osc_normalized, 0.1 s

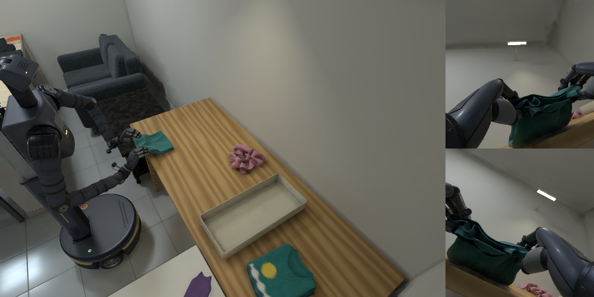R 467 -78 865, 94 32 -15, 16 1 99, 2, tips 17 41 123, 23 58 125, 4 56 125, -13 50 122, -27 52 110. L 456 59 869, 81 -57 -11, -15 -2 -99, 3, tips 14 -34 126, 21 -52 126, 5 -51 127, -13 -47 122, -28 -49 109. Base. Camera 398 -1229 1896, 33 64 -69, 89 -46 0

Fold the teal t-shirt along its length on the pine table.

[0.019, 0.002, 0.037, 0.002, 0.071, 0.027, 1.00, 0.000, 0.000, 0.000, 0.000, 0.000, 0.000, 0.000, 0.000, 0.000, 0.000, 0.000, 0.000, 0.000, 0.000, 0.000, 0.018, 0.002, 0.036, -0.008, 0.067, 0.000, 1.00, 0.000, 0.000, 0.000, 0.000, 0.000, 0.000, 0.000, 0.000, 0.000, 0.000, 0.000, 0.000, 0.000, 0.000, 0.000, 0.000, 0.000, 0.000]
